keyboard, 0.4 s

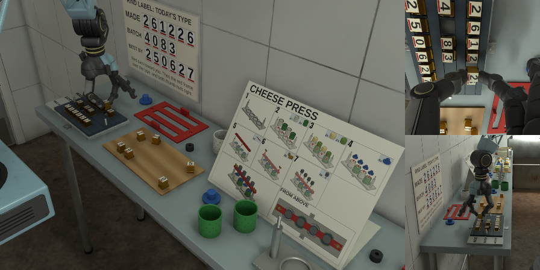R -329 667 1198, 4 100 3, 73 -5 69, 12, tips 0 -19 175, 30 101 174, 0 17 177, -30 95 177. Camera 735, 0 56 83, 100 -1 0

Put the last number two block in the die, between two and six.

> f17 e1 x12
